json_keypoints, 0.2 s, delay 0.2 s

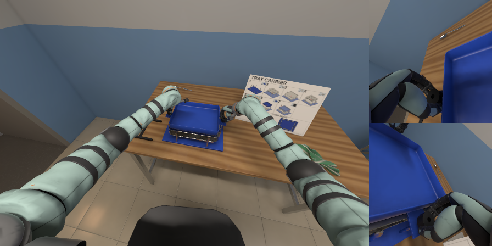R 609 -184 138, 0 0 -100, 91 41 0, 23, tips 12 22 104, 17 59 105, 4 57 105. L 652 138 140, 0 0 -100, -85 -53 0, 24, tips 12 -22 104, 17 -59 105, 4 -58 104. Base. Head 4 44. Camera 113 5 647, 66 5 -75, 7 -100 -1
{"right": {"points": [609.6, -183.6, 257.6, 589.5, -192.6, 137.6, 629.0, -174.8, 137.5], "thumb": [12.4, 21.9, 104.0], "index": [17.4, 58.5, 105.5], "middle": [3.5, 57.2, 105.2]}, "left": {"points": [652.3, 137.8, 259.9, 633.3, 125.9, 140.0, 670.6, 149.4, 139.9], "thumb": [12.3, -21.5, 104.3], "index": [17.4, -58.8, 105.5], "middle": [3.9, -57.6, 104.0]}, "base": [0.0, 0.0, 0.000], "head": [0.071, 0.769]}

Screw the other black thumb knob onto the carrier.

{"right": {"points": [608.8, -183.3, 249.2, 595.4, -189.2, 129.3, 621.5, -177.6, 129.2], "thumb": [14.9, 40.8, 98.1], "index": [16.8, 45.3, 101.9], "middle": [3.3, 51.3, 102.8]}, "left": {"points": [652.2, 138.8, 251.3, 639.6, 130.8, 131.3, 664.2, 146.4, 131.2], "thumb": [13.6, -34.0, 101.2], "index": [16.9, -48.5, 103.1], "middle": [4.0, -55.1, 103.0]}, "base": [0.0, 0.2, 0.000], "head": [0.068, 0.769]}
